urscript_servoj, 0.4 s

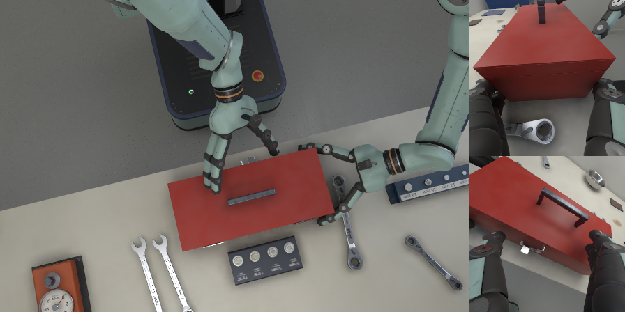R joints -24 55 -2 132 53 -64 62, 591 -49 106, 74 0 -67, 30 -90 32, 152, tips 0 -91 177, 15 90 178, -15 90 178. L joints 20 71 3 70 21 71 -66, 668 117 37, -1 -87 -50, -100 1 0, 152, tips 0 91 176, 15 -95 174, -15 -90 178. Torso joints 537. Camera 732 -116 1056, -17 5 -98, 24 97 1
servoj([-0.4168, 0.9577, -0.0409, 2.2972, 0.9194, -1.1217, 1.0850]) # right
rq_move(0) # right
set_thumb([0.000, -0.091, 0.177]) # right
set_index([0.015, 0.090, 0.178]) # right
set_middle([-0.015, 0.090, 0.178]) # right
servoj([0.3504, 1.2431, 0.0570, 1.2297, 0.3596, 1.2475, -1.1540]) # left
rq_move(0) # left
set_thumb([0.000, 0.091, 0.176]) # left
set_index([0.015, -0.095, 0.174]) # left
set_middle([-0.015, -0.090, 0.178]) # left
set_torso([0.537])

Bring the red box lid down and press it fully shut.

servoj([-0.4021, 1.0029, -0.0437, 2.2849, 0.9010, -1.1541, 1.1202]) # right
set_thumb([0.000, -0.092, 0.177]) # right
servoj([0.3494, 1.2423, 0.0565, 1.2321, 0.3638, 1.2415, -1.1509]) # left
rq_move(11) # left
set_thumb([0.000, 0.064, 0.184]) # left
set_index([0.015, -0.076, 0.182]) # left
set_middle([-0.015, -0.064, 0.184]) # left
